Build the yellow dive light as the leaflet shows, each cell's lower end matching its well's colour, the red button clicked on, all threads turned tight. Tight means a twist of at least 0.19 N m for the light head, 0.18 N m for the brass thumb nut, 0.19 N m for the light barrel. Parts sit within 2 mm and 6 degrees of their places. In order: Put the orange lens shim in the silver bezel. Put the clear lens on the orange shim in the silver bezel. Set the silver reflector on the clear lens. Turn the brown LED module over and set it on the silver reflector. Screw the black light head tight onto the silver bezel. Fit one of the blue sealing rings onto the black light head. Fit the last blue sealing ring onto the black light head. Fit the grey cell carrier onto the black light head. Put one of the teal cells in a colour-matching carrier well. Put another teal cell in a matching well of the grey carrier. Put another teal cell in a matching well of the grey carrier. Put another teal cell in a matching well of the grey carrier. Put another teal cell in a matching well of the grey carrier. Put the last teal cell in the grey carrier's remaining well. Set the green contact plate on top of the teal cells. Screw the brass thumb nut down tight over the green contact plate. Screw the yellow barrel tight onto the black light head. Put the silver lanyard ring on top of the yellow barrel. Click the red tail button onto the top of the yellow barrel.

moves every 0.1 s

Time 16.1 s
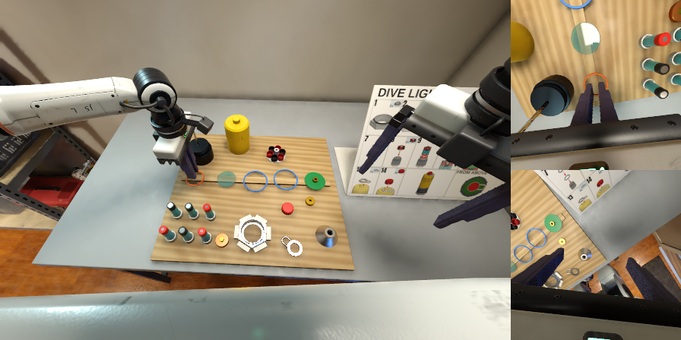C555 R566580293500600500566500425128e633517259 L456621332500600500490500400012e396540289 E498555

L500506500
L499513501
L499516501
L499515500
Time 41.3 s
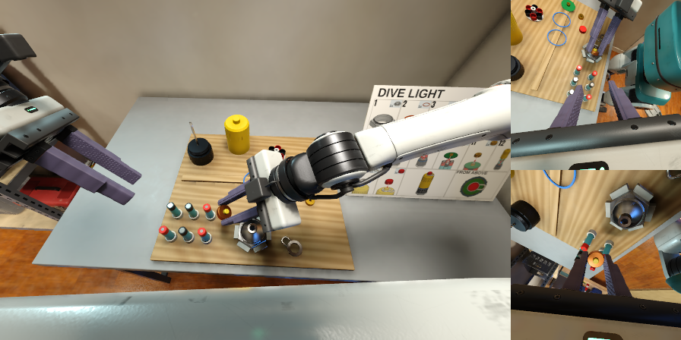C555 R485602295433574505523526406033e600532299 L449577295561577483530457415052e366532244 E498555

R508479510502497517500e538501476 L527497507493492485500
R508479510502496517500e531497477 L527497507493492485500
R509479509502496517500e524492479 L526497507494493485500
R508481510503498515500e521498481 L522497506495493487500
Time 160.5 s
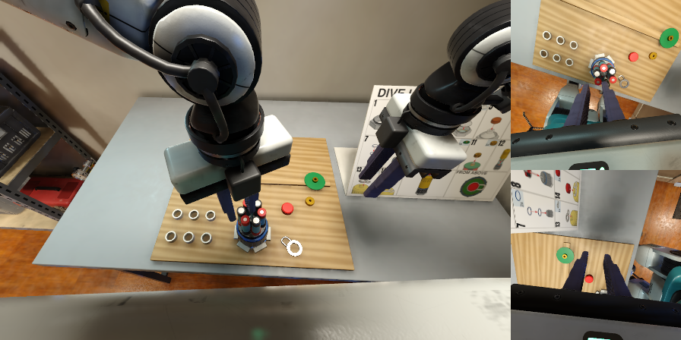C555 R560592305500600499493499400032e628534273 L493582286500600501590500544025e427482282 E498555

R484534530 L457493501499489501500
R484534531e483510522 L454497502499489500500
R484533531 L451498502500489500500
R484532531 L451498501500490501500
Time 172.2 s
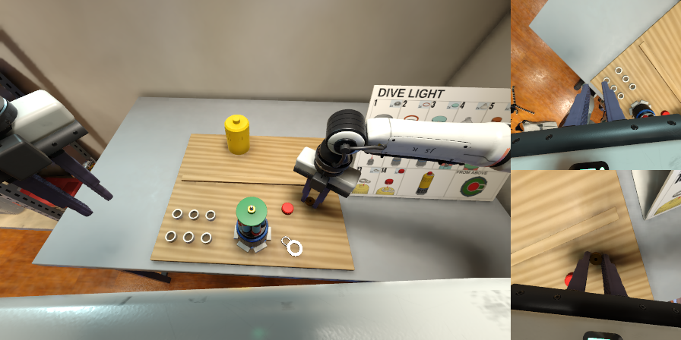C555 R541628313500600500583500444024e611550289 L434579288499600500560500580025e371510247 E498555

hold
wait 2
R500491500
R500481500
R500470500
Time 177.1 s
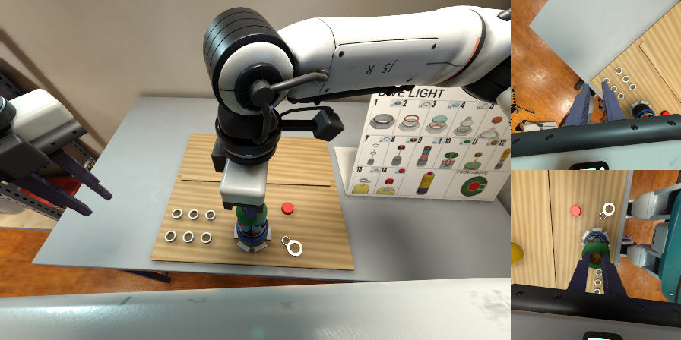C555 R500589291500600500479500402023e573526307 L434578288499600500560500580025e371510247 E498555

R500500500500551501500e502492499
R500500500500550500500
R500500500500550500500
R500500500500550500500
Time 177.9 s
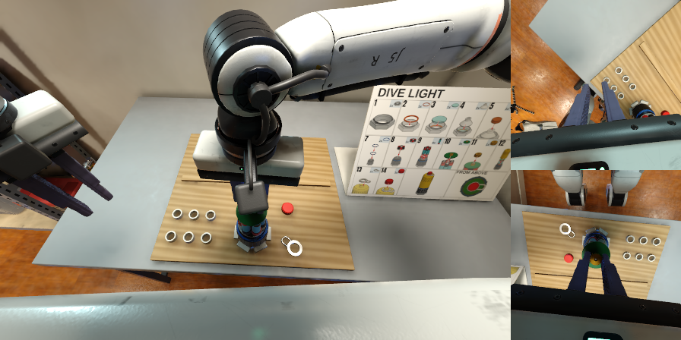C555 R500589291500600500402500519023e574519306 L434579288499600500560500580025e371510247 E498555

R500500500500550500500
R500500500500548500500
R500500500500538500500
R500501500500527500511
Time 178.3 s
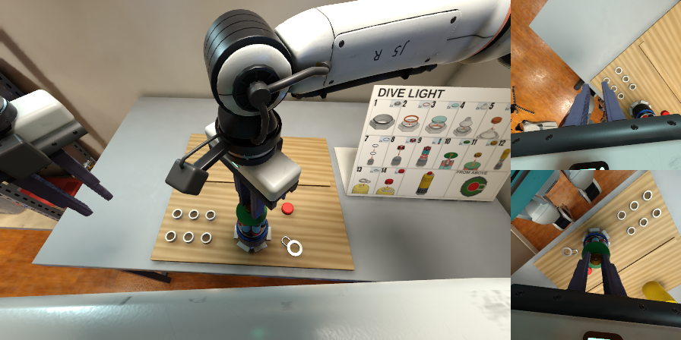C555 R500589291500600500437500578023e574516305 L434579288499600500560500580025e371510247 E498555

R500501500500514500500
R500500500500504500500
hold
R500500500500496500500
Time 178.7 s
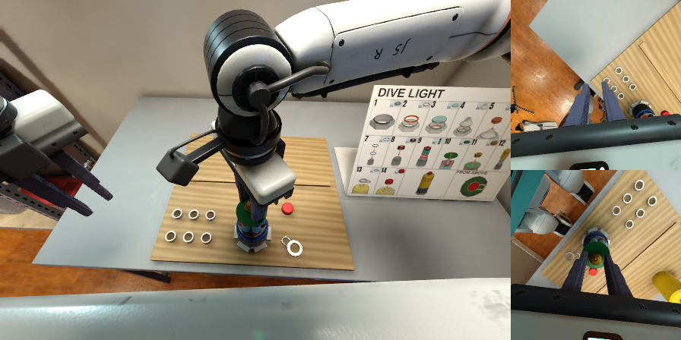C555 R500589291500600500447500585034e573516305 L434579288499600500560500580025e371510247 E498555

R500500500500477500500
R500500500500457500500
R500500500500449500500
R500500500500447500500
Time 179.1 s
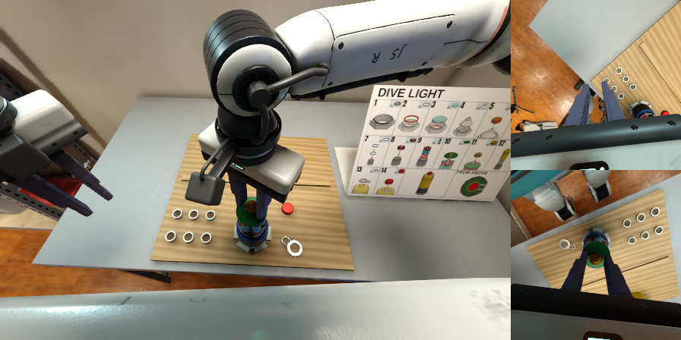C555 R500589291500600500416500554034e573519306 L434579288499600500560500580025e371510247 E498555

R500500500500447500500
R500500500500447500500
R500501500500447500500
R500500500500447500500
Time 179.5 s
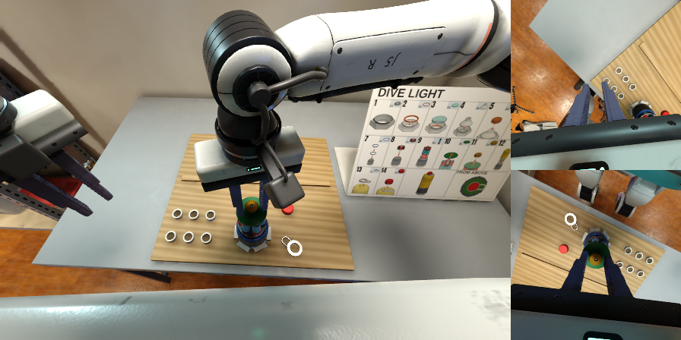C555 R500589291501600500406501466034e573523307 L434579288499600500560500580025e371510247 E498555

R500500500500447501500
R500500500500447501500
R500500500500447500500
R500500500501447500500e498501500
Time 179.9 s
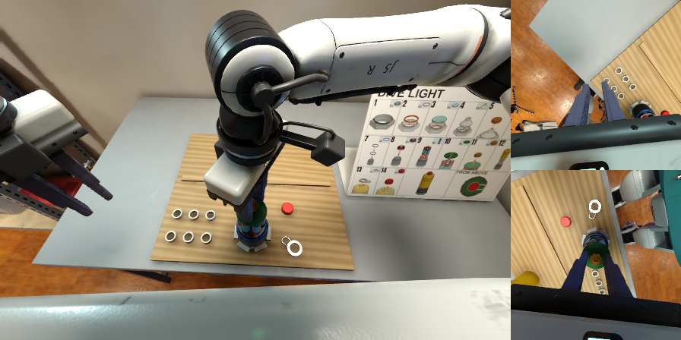C555 R500589291500600500461500408034e573526307 L433579288499600500560500580025e371510247 E498555

R500500500501447500500
R500500501500447500500
R500500501500447500500
R500500500500447500500
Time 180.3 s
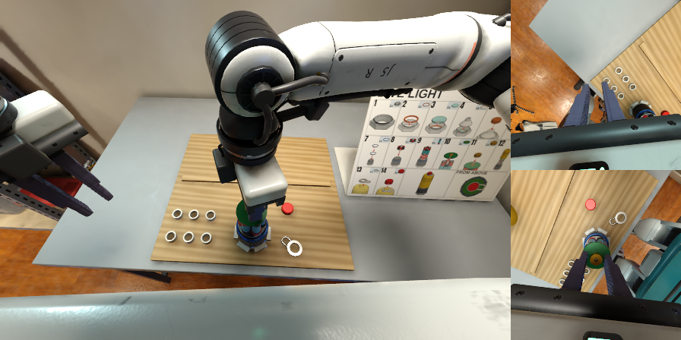C555 R500589291500600500540500408034e574528307 L434579288499600500560500580025e371510247 E498555

R500500499500447500500
R500500500500447500500
R500500500500447499500
R500500500501447500500
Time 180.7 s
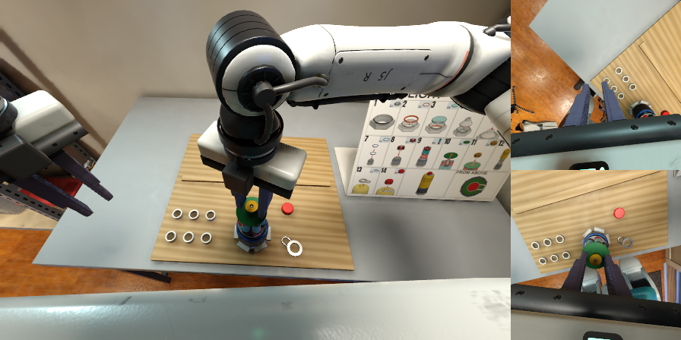C555 R500589291500600500594500467034e573530307 L434579288499600500560500580025e371510247 E498555

R499500500500447500500
R500500500500447500500
R500501500500447500500
R500500500501447500500
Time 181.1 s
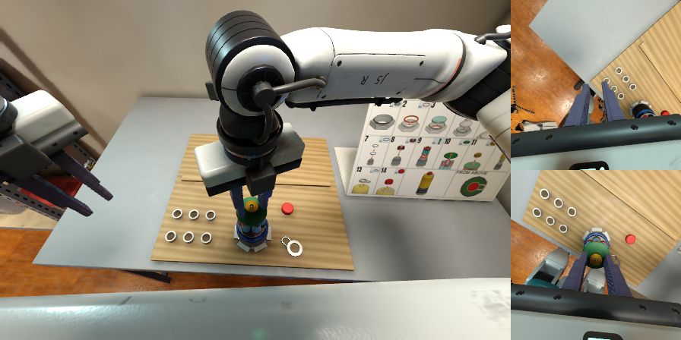C555 R500589291500600500589501546034e573533308 L434579288499600500560500580025e371510247 E498555

R500500500501447500500
R500500500500449500500
R500500500500460499500
R500500500500473500500
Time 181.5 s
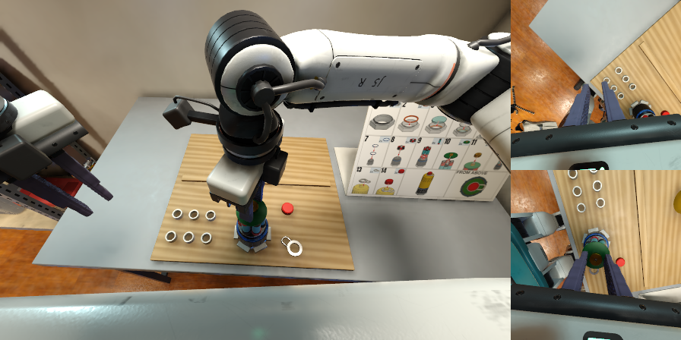C555 R500589291500600500535500594034e572534308 L434579288499600500560500580025e371510247 E498555

R500500500500486500500
hold
hold
R500500500501500500478
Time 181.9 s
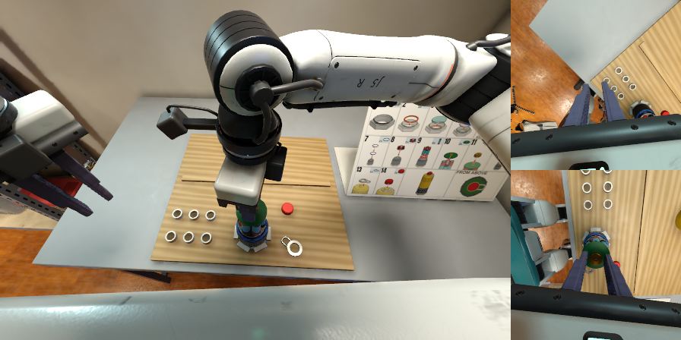C555 R500589291500600499523501597034e572535308 L434579288499600500560500580025e371510247 E498555

hold
hold
hold
hold
hold
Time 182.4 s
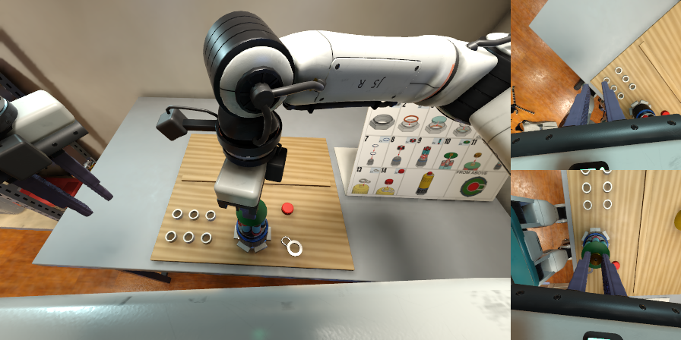C555 R500589291500600500522500597023e572534308 L434579288499600500560500580025e371510247 E498555

R500500500499523500500
R500500500499546500500
R500500500500553500500
R500500500500553500500
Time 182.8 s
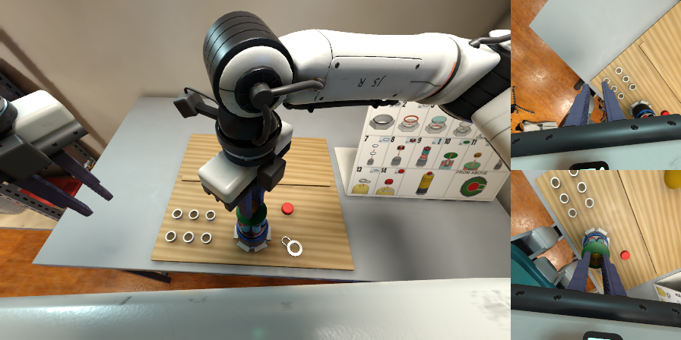C555 R500589291500600500563500578023e572533308 L434579288499600500560500580025e371510247 E498555

R500500500499553501500e502493499
R500500500500553501500
R500500500500553500500
R500500500500553501500
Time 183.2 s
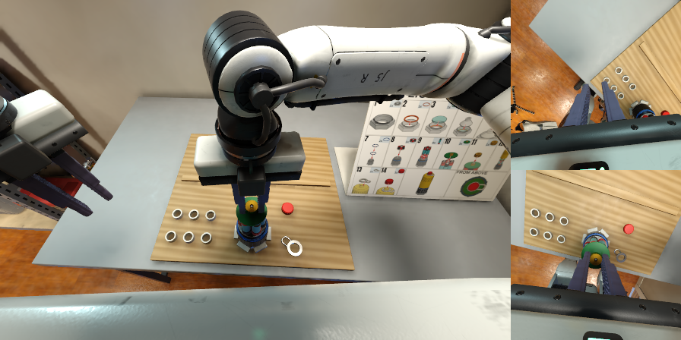C555 R500589291500600500600500497023e573531308 L434579288499600500560500580025e371510247 E498555

R500500500500553501500
R500500500500553501500
R500500500500553501500
R500500500500553501500
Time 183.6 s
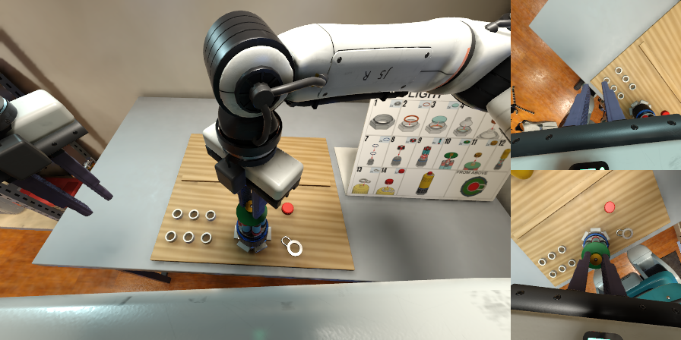C555 R500589291500600500567500425023e573529307 L434579288499600500560500580025e371510247 E498555

R500500500500553500500
R500500500500553500500
R500500500500553501500
R500500500500553501500
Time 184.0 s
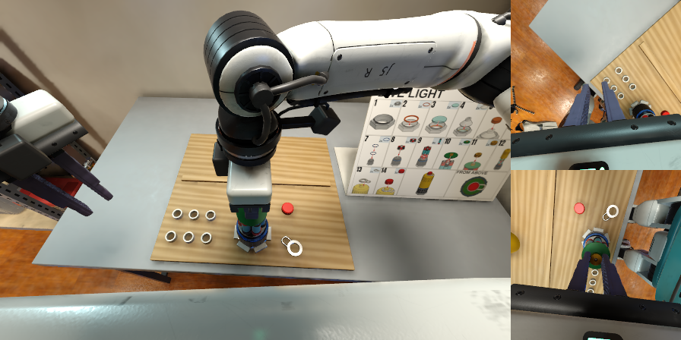C555 R500589291500600500491500400023e573527307 L434579288499600500560500580025e371510247 E498555

R500500500500553500500
R500500500500553500500e501491499
R500500500500553500500
R500500500500554500500
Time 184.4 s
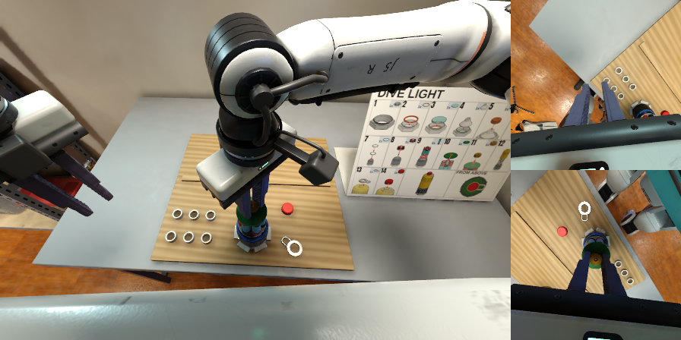C555 R500589291500600500421500438023e574524307 L434579288499600500560500580025e371510247 E498555

R500500500500554500500
R500500500500553500500
R500500500500553500500
R500500500500553500500
